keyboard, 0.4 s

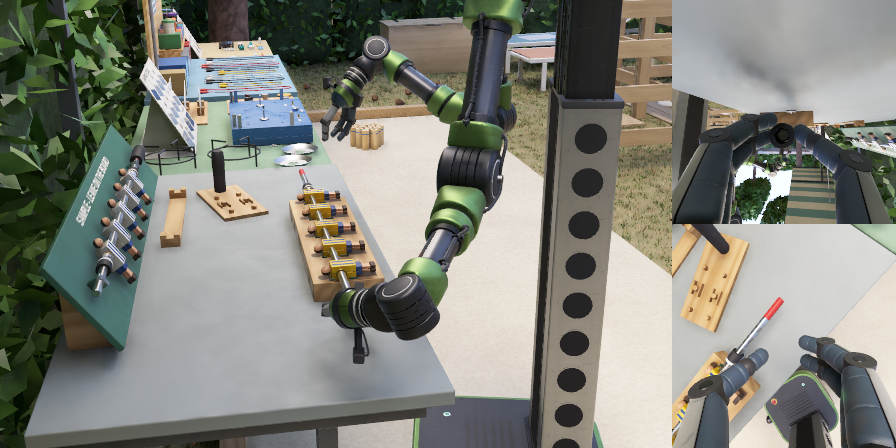R -25 529 2101, -35 93 12, 58 12 80, 33, tips 0 -26 145, 12 24 147, -12 25 146. L 15 643 1282, -2 51 86, -100 -9 3, 19, tips 0 19 145, 12 -16 145, -12 -19 147. Base. Camera 1514, -1 35 94, 100 3 0

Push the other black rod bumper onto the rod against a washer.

L> a2 w10 x15
